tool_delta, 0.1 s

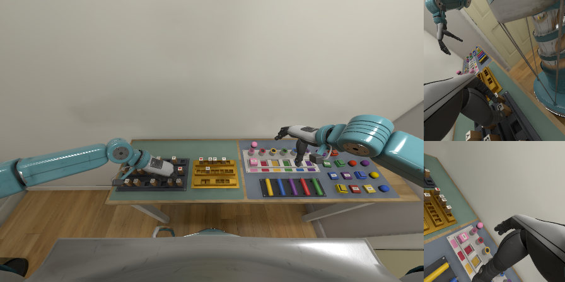R 272 423 283, 0 100 0, -29 0 96, 96, tips 15 -12 123, 21 106 124, 4 106 125. L -177 555 226, 1 100 0, -100 1 -1, 11, tips 15 -28 124, 15 -65 125, 7 -43 74. Base. Head 0 53. Camera 625, 0 80 61, 100 0 0

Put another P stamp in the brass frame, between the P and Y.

R500500500 L500500513500500500501t500500500i500500500m500500500
